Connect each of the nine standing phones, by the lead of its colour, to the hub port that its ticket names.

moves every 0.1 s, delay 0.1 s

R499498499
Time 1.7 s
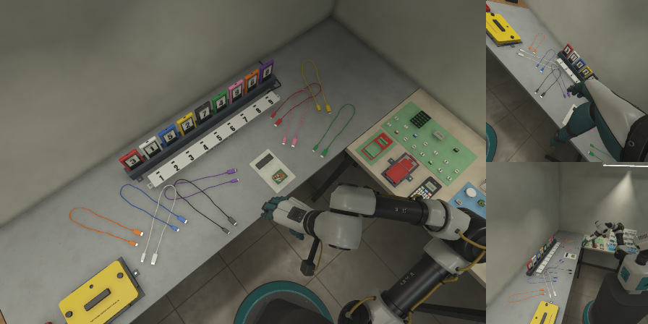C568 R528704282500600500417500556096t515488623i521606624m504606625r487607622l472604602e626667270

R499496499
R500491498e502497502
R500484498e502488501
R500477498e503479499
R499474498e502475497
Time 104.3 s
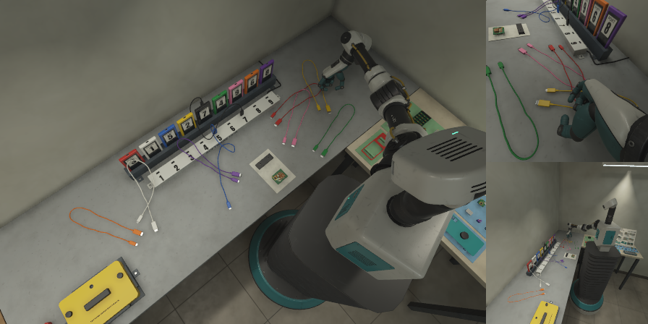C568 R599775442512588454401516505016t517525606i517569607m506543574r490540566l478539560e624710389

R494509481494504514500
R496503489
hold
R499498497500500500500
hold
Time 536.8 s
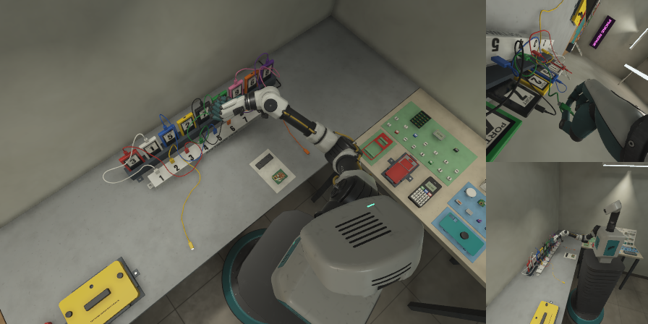C568 R471732400419519556445507417002t518534606i518557608m507545563r490543556l478542550e585728345

R507513540505515504500
R506510529503513503500
R504506519501510502500
R503502508500506501500
hold
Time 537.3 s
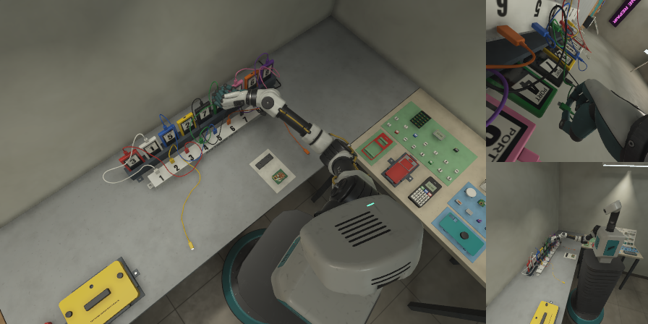C568 R475738420433508574426508433002t518534606i518557608m507545563r490543556l478542550e582731344

R500499498
hold
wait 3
R500497498
hold
hold
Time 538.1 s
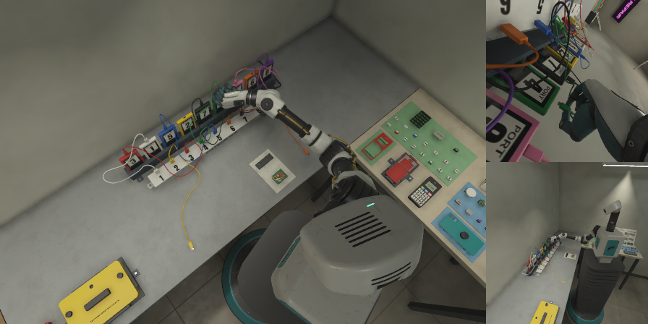C568 R475738420435508575425508434002t518534606i518557608m507545563r490543556l478542550e581731344

hold
hold
R499502500502496500500
R499505500503493500500
R500505500502495501500
R500503499
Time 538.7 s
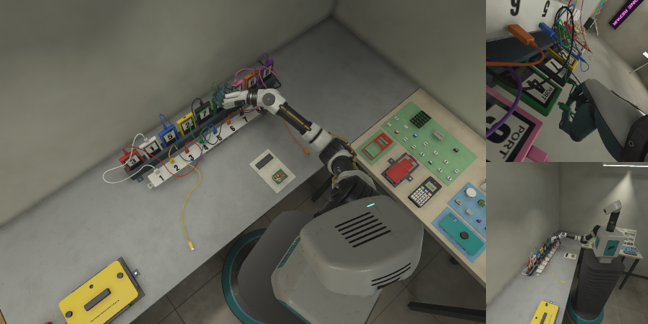C568 R475740420431506572429510430002t518534606i518557608m507545563r490543556l478542550e581730345

R500501499
R500501498
hold
hold
hold
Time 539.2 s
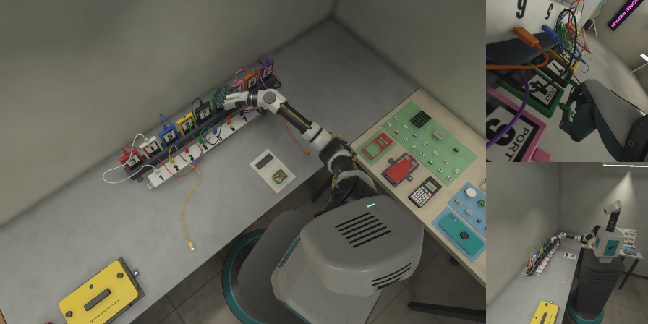C568 R475741420430505571429509430002t518534606i518557608m507545563r490543556l478542550e581730345

R500500499
hold
R499501498
hold
R500501498
R500501499
R500501499
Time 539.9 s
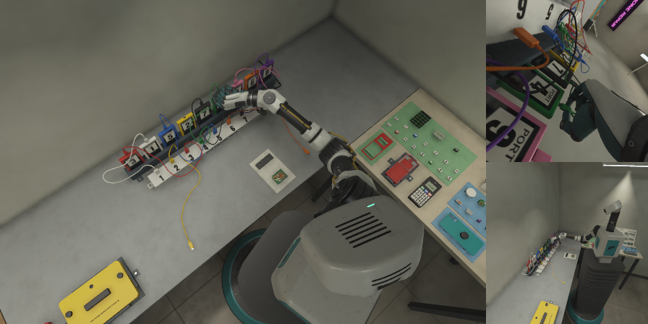C568 R475742420430505571429509430002t517534606i518557608m507545563r490543556l478542550e581730345

hold
hold
R500502499499500500500t503516492i503484490m500500501r500500501l500499501
R500502499498500501500t505524485i506477483
R501503499498500502500t505525484i506476481
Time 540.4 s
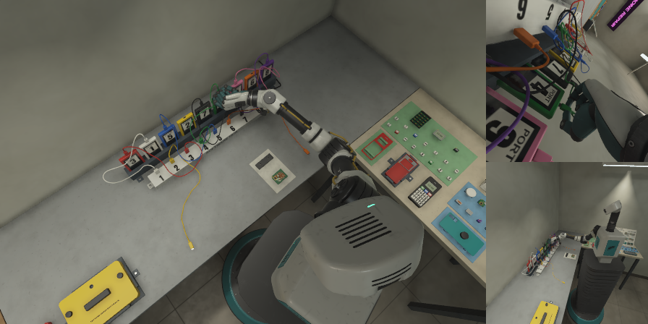C568 R475742420430506571429509430001t516534606i519557608m507545563r490543556l478542551e581730345

R501504500498500503500r500501500l501500500
R501505500497500503500m500500499
R501506500497500503500i506475480
R501507500r500500499l500501500
R501507500
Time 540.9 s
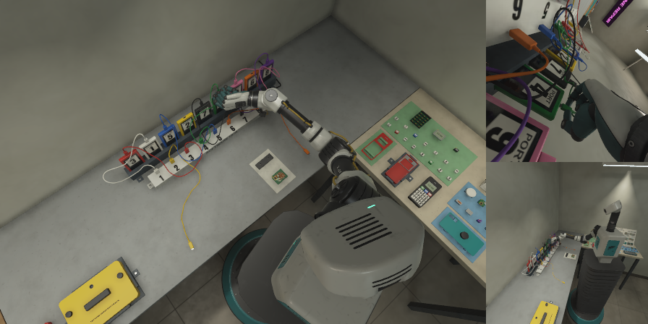C568 R475742420429504571429502429000t515536605i518557609m507545563r490543557l478541551e580729346

R501507500
hold
hold
hold
R502506501498500501500
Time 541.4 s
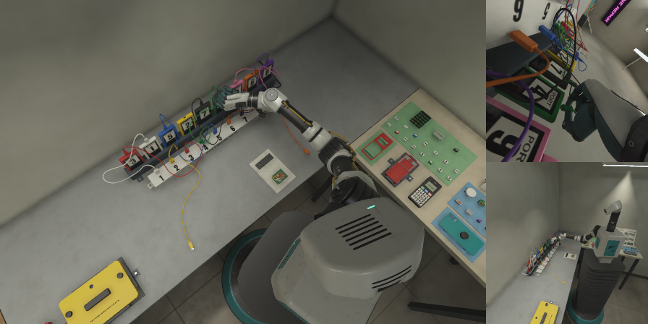C568 R475743420429504571429501429000t513537605i519557608m507545563r490543556l478542551e580729346

R503506502496500503500t509523486
R504506503496501504500
R504506503496501503500
R503506503498500502500
R503507503
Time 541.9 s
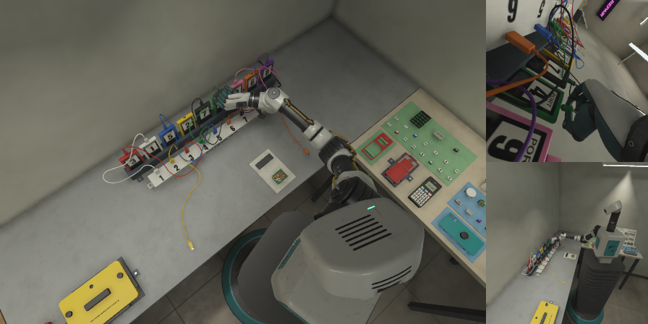C568 R476743420429504571429494430000t513537605i518557609m507545563r490543556l478542551e581729346

hold
hold
Rt510522486i506475480
hold
hold
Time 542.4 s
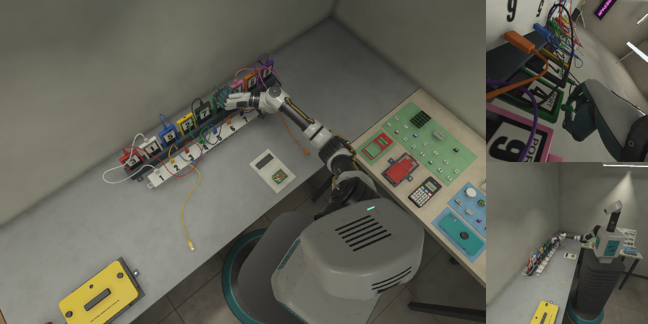C568 R476743421429503570430492429000t513537605i518557609m507545563r490543556l478542551e580728347

R502507502495501500500
R502508502491501501500
R502508502490500501500
R501508502491500501500t507523484
R501509502493501501500
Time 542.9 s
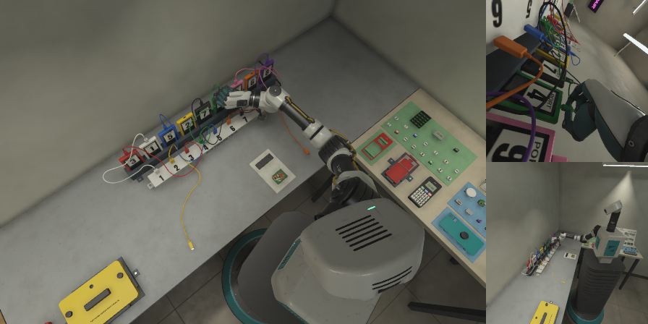C568 R476743421429509569430483430000t514537605i518557609m507545563r490543556l478542551e580728347

R501509501495501501500
hold
R501508501499500499500
R501508501
hold
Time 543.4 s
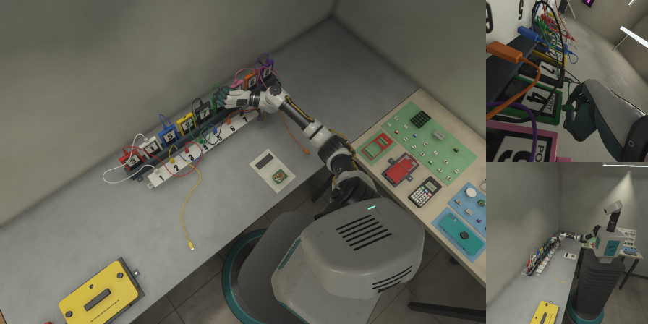C568 R476743421428512569431478432000t511538604i518557609m507545563r490543556l478542551e580728347

hold
R502508501498501500500
R502509501
R502510501497500500500
R501510502497500501500
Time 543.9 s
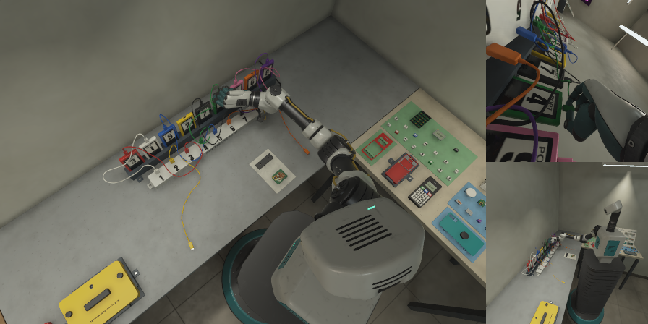C568 R476744421428512569431476432000t511538604i518557609m507545563r490543556l478542551e580728347

R501511502
R502511502499501500500
R502511502499501499500
hold
hold
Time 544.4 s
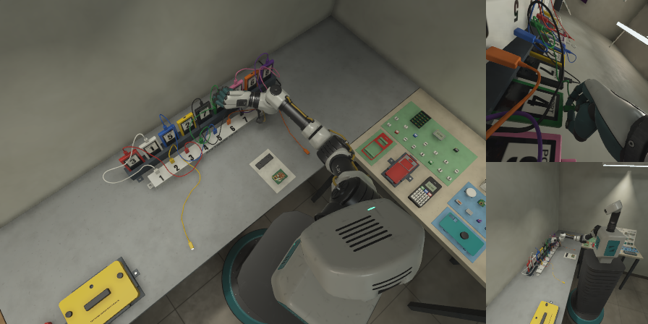C568 R475744421428513568431472433000t508539603i519557608m507545563r490543556l478542551e579728347

Rt512520487
hold
hold
R502508501501500496500
R501505501502500493500
R501503500503500492500
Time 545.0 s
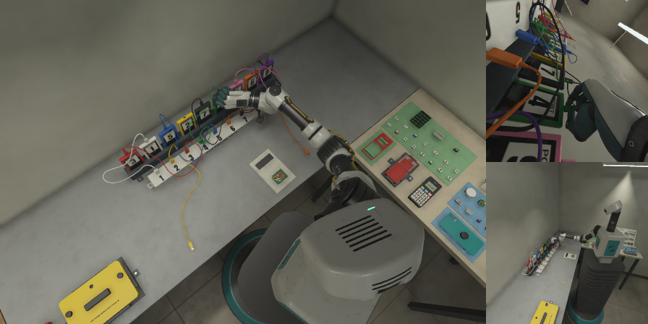C568 R475745421429515568430476432000t509539603i519557608m507545563r490543556l478542551e579728347

R500501499503501492500
R500499499503501492500
R500498499503500493500
R500498499
hold
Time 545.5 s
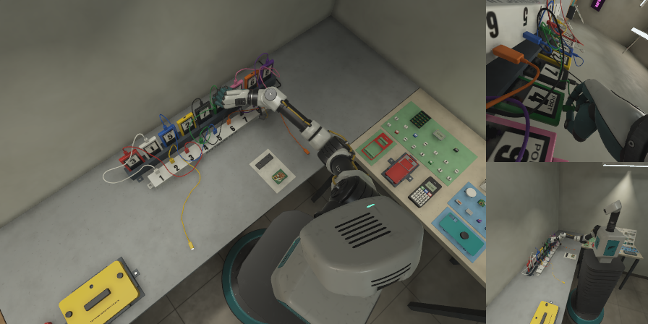C568 R475744421431520569428486432000t511538604i519557608m507545563r490543556l478542551e580729346

hold
R500498499t507517490i504481487
Rt502506497i501492496
R499497499t500499500i500501500
R499497498500500499500t500497500i500503500
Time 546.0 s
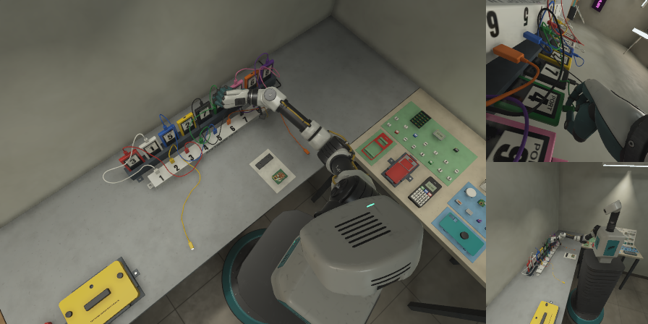C568 R475744421431520569428487432000t510537604i518557609m507545563r490543556l478542551e580729346

R499493498500501495500t501495500i500504499
R500490498499502491500t504492501i499507499m500499505r500498504l501498503
R500487498498503488500t506494502i499506499m500498507r500499503l500499503
R500487499498504488500t506498501i499505499m500499508r500498507l500499504
R499487499498504488500m500500506r500500504l500499502
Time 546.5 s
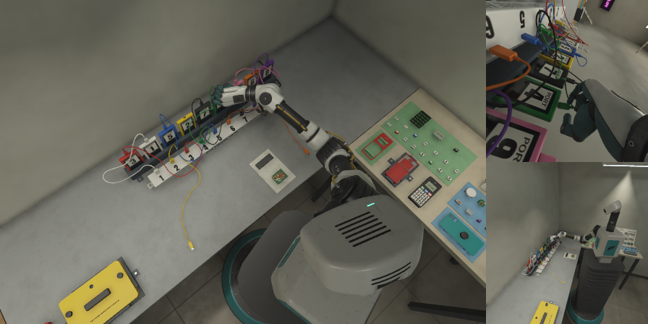C568 R475741421436531571425496434010t514529606i518565608m507544568r490542559l478541554e578730346

R500489500498504489500t502501500i500499500m500500505r500500504l501497504
R500492500499503493500i500498500r500500502l501499504
Rr500500502
R500498498500500499500i500498500l500500502
Rr500499502l500500501
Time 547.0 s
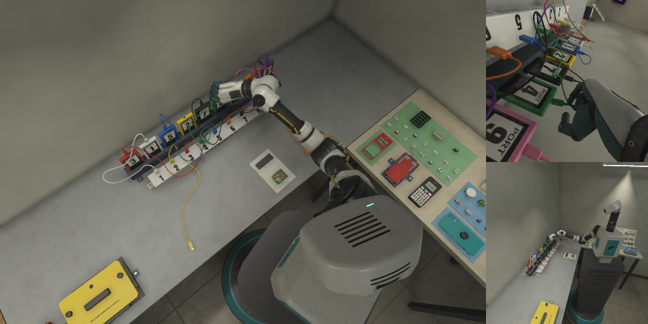C568 R475738421444540573422504438009t517530606i518565607m507543574r490541564l479539559e574730346

hold
R499499498502500498500t500504500i500495500
R498500497504500495500
R497500496506500492500t500504500
R496501495507499491500i500495500
